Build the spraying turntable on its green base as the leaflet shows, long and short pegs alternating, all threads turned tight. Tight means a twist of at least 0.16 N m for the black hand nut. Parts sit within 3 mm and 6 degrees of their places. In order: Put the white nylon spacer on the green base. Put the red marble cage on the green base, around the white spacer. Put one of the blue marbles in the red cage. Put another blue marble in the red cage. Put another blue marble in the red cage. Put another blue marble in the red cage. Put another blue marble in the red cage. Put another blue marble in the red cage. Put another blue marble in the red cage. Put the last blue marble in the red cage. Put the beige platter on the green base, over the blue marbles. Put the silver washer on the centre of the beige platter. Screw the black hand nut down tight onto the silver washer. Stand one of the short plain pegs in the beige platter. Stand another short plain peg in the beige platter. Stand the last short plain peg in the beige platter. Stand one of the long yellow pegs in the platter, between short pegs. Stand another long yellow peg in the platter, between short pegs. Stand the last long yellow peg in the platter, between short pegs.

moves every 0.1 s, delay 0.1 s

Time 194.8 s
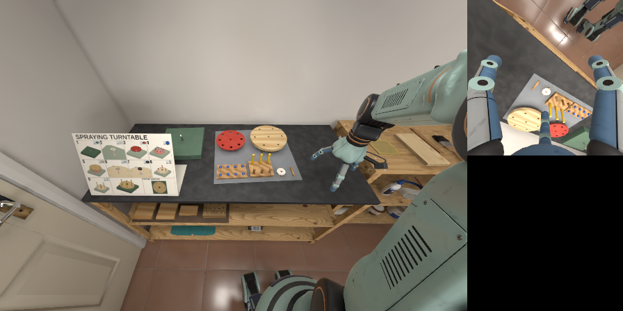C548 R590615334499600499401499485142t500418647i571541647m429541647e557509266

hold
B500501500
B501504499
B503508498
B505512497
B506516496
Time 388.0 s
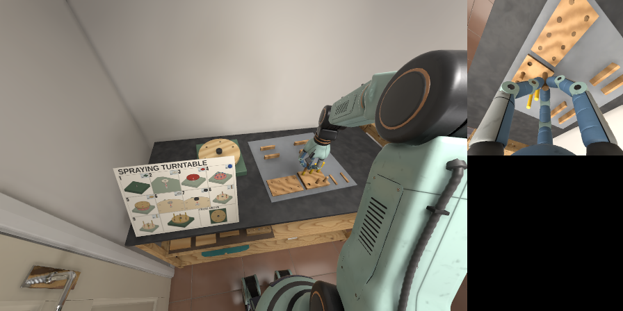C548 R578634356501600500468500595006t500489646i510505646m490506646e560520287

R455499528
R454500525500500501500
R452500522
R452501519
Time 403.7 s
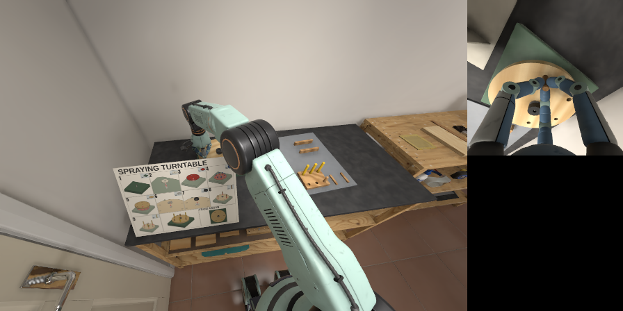C548 R460644377500600500468500595006t500490646i509506646m490506645e507558308

R501500498
R503500495
R505500493
R506500492
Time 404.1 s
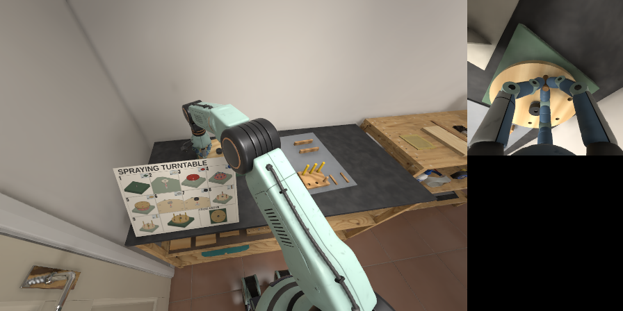C548 R460644376500600500468500595006t500490646i509506646m490506645e507556307

R508500491
R511500490
R514501489
R516500489
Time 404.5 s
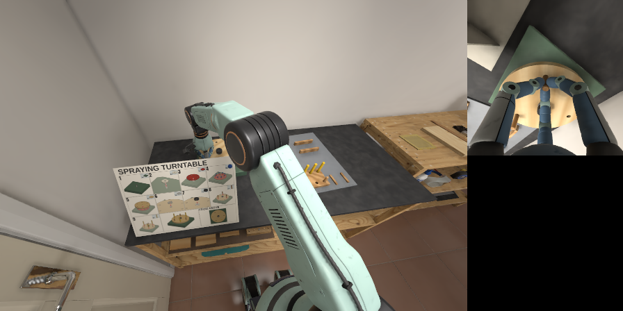C548 R464644373500600500468500595006t500490646i509506646m490506645e509550305

R518500490
R519501492
R521501494
R523500496
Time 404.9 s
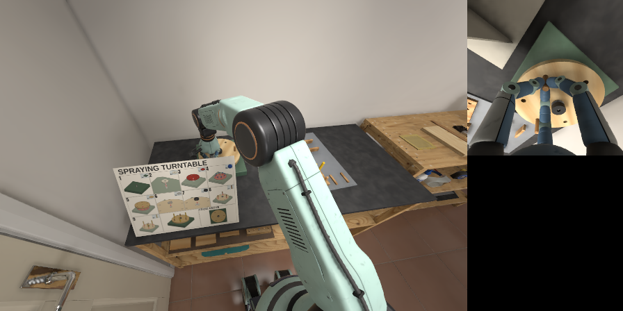C548 R472644368500600500468500595006t500490646i509506646m490506645e514543302

R523501499
R522501502
R523501504
R521501506
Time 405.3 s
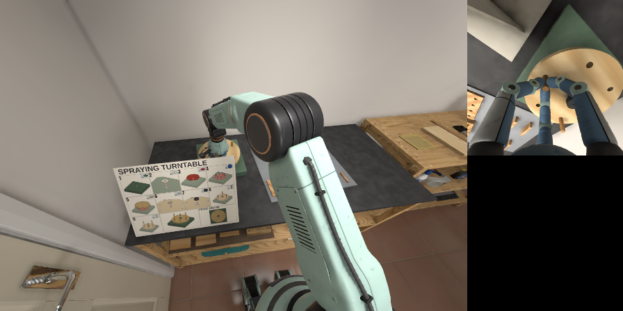C548 R482644368500600500468500595006t500490646i509506646m490506645e519539301

R519501508
R516501510
R515501511
R512501510
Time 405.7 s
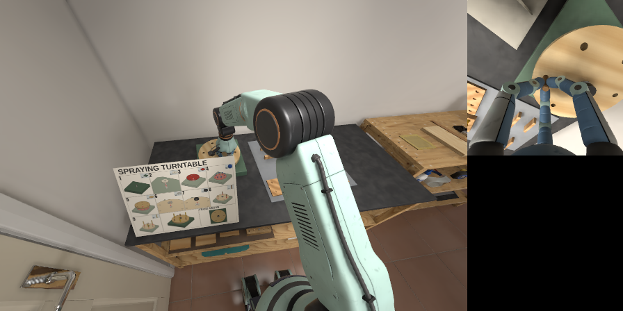C548 R490644371500600500468500595006t500490646i509506646m490506645e523538302

R510501510
R507501509
R505501507
R504501505m520492488
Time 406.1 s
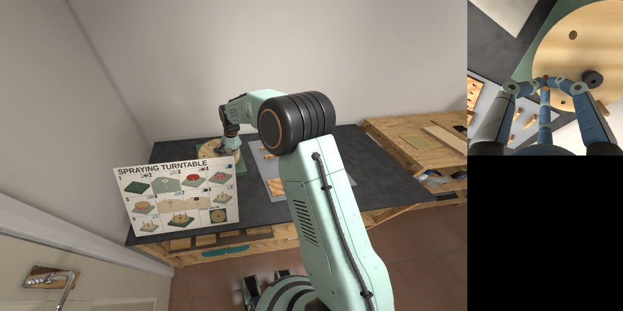C548 R494644375500600500468500595006t500490646i509506646m490506645e525540304

R502501503
R501501502
Rt500510495i485492491m515494492
Rt500503498i495497497m505498497
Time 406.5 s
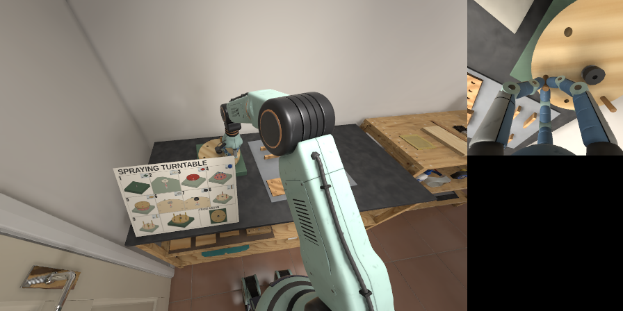C548 R496644377500600500468500595006t500490646i509506646m490506645e525541305

Rt500499500i501500500m499500500
Rt500497500i502501500m497501500
Rt500495500i504502500m496502500
Rt500492500i505503500m495503500
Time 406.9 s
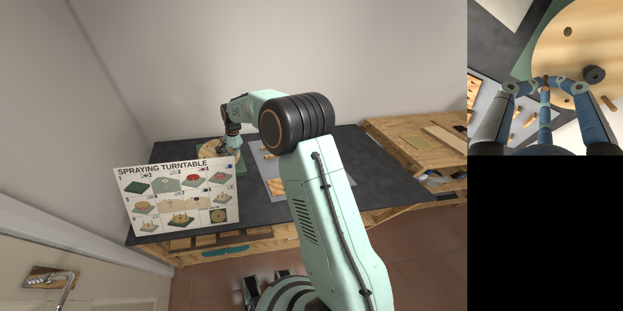C548 R496644377500600500468500595010t500488646i511507646m488507646e525541305

Rm496502501
Rt500497501m498501501
hold
hold
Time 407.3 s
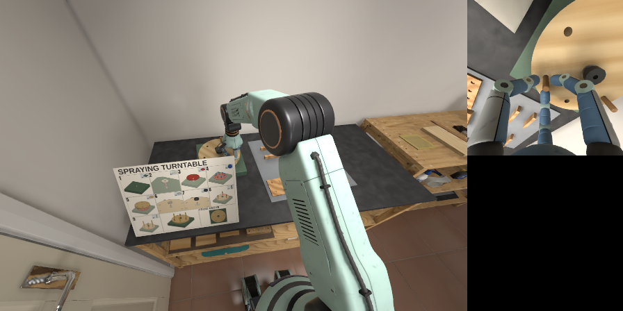C548 R496644377500600500468500595022t500481646i516509646m483510646e525541305

R500493500
R501486500
R509479500
R520476499t500501500m501500500
